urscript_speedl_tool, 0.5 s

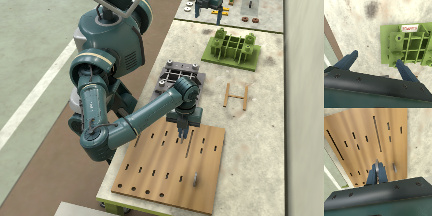R 75 873 737, 0 100 0, 97 0 -24, 6. L 227 856 1466, 0 100 1, 81 1 -58, 110. Base. Camera 1875, 0 71 70, 100 0 0

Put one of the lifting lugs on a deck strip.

speedl(in_tool([0.229, -0.045, -0.002, 0.00, 0.00, 0.00]), a=5) # right
rq_move(254) # right
speedl(in_tool([0.000, 0.000, 0.000, 0.00, 0.00, 0.00]), a=5) # left
rq_move(0) # left
set_base([0.000, 0.000, 0.000])
